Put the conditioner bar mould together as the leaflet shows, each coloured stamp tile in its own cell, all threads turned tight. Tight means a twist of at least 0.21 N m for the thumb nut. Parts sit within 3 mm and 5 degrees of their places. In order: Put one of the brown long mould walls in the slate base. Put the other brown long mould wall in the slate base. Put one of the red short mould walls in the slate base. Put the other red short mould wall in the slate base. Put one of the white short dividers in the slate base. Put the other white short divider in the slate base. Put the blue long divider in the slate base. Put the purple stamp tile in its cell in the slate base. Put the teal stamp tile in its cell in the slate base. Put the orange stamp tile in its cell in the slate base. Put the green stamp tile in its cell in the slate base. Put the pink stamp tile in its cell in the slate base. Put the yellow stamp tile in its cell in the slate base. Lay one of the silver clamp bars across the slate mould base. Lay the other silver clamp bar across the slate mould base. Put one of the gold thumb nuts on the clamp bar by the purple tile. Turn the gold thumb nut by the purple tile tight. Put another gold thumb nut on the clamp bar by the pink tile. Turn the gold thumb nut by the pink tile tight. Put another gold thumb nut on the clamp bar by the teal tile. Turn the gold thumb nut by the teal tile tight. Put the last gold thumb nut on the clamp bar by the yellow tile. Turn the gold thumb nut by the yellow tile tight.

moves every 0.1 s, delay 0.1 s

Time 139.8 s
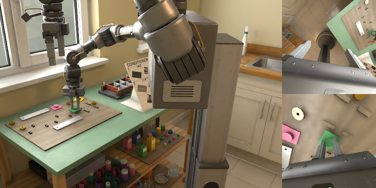C523 R411667589499600500600501501023e458568612 L429565471500600500499500600110e474469426

R520479524499499499500
R530484536
R538489544500499500500
R541492549500498500500
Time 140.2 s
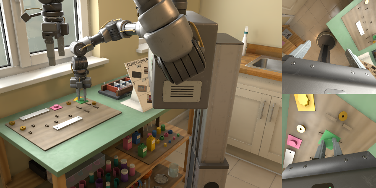C523 R421659602500600499600500502023e468562622 L429565471500600500499500600110e474469426

R543493552500498500500
R541492552
R539492552500499500500
R537493553500498499500
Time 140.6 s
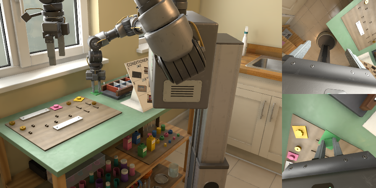C523 R438656626499600499600501505023e489558634 L429565472500600500499500600110e474469426

R535493555
R534493557501499500500
R533493557
R531493557500499500500
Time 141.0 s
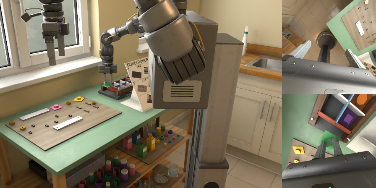C523 R453653651500600500600500507023e504554639 L429565471500600500499500600110e474469426

R529494556500498500500
R527497553
R521504542501499500500
R514510530
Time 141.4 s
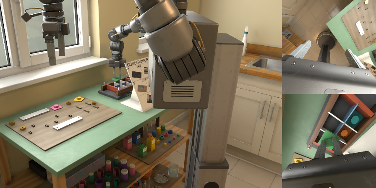C523 R465651675500600499600501509023e508554640 L429565471500600500499500600110e474469426

R508512516
R504511506
R501507501
hold
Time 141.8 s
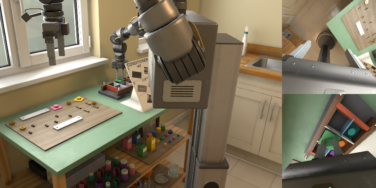C523 R468656681500600500600500510023e503558639 L429565472500600500499500600110e474469426

hold
hold
R499503499
R499507499
R499507499
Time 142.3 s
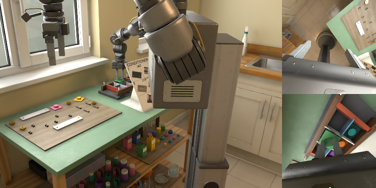C523 R468657681500600500600500509023e503558639 L429565471500600500499500600110e474469426

R500504499
R500503500
R500503500
R500502500
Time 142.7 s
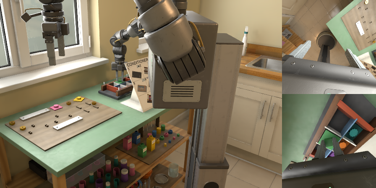C523 R467659681500600500600500509023e502560638 L429565471500600500499500600110e474469426

hold
hold
R501502499
R501504499
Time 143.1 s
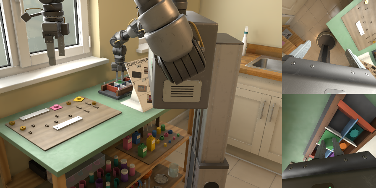C523 R467660681500600500600500509023e501560638 L429565471500600500499500600110e474469426

R500507500
R500510500
R500513500
R500513500
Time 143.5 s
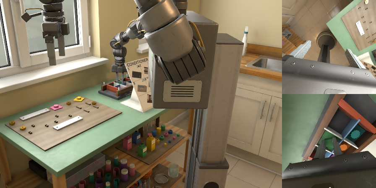C523 R468663681500600500600500509023e500562637 L429565471500600500499500600110e474469426

R500510499
R500505500
R500501500
hold
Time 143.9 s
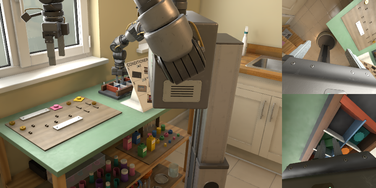C523 R467667681500600500600500509023e499565636 L429565471500600500499500600110e474469426

R500501500500500499500
hold
hold
R500501500500500500510
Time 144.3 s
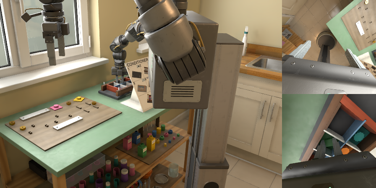C523 R467667681500600500600500510023e498565636 L429565471500600500499500600110e474469426

R500501500500500500505
hold
hold
hold
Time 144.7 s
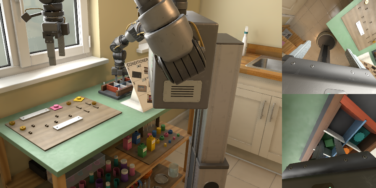C523 R467668681500600500600500510030e498565636 L429565471500600500499500600110e474469426

hold
hold
R501495500
R501490500
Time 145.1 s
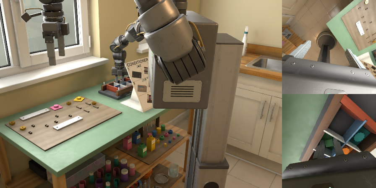C523 R467668681500600500600500510028e498565636 L429565471500600500499500600110e474469426

R500481500
R499474498
R496474492
R492477484
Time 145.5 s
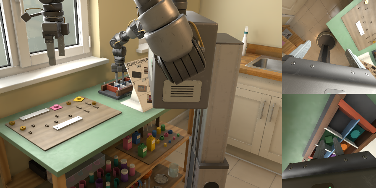C523 R467660681500600500600500510028e502560638 L429565472500600500499500600110e474469426

R486482473
R480487462
R474491455
R469493451
